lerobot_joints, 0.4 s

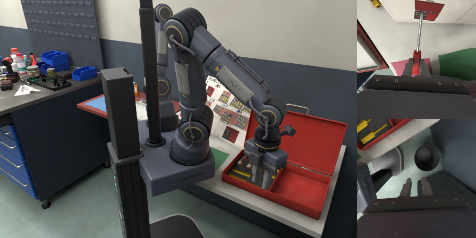R joints 36 -15 -28 123 -19 53 -65, 133 -469 228, 1 0 -100, 16 -99 0, 26. L joints 3 14 -2 139 -37 41 38, 247 248 135, -16 5 -99, 17 -98 -8, 19. Torso joints 583. Base. Camera -328 -930 741, 36 82 -45, 91 -41 -2
{"right_j1.pos": 36.2, "right_j2.pos": -15.0, "right_j3.pos": -28.1, "right_j4.pos": 123.1, "right_j5.pos": -19.0, "right_j6.pos": 53.2, "right_j7.pos": -64.6, "right_grip.pos": 24, "left_j1.pos": 2.8, "left_j2.pos": 13.8, "left_j3.pos": -2.2, "left_j4.pos": 139.0, "left_j5.pos": -36.6, "left_j6.pos": 41.0, "left_j7.pos": 37.8, "left_grip.pos": 17, "t1.pos": 583.1, "forward.pos": 0.0, "left.pos": 0.0, "turn_left.pos": 0.0}

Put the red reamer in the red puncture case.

{"right_j1.pos": 36.8, "right_j2.pos": -15.5, "right_j3.pos": -30.4, "right_j4.pos": 121.7, "right_j5.pos": -18.8, "right_j6.pos": 54.3, "right_j7.pos": -67.9, "right_grip.pos": 24, "left_j1.pos": -14.4, "left_j2.pos": 25.8, "left_j3.pos": 7.0, "left_j4.pos": 135.5, "left_j5.pos": -37.1, "left_j6.pos": 42.9, "left_j7.pos": 51.1, "left_grip.pos": 0, "t1.pos": 583.2, "forward.pos": -0.1, "left.pos": 0.0, "turn_left.pos": 0.0}
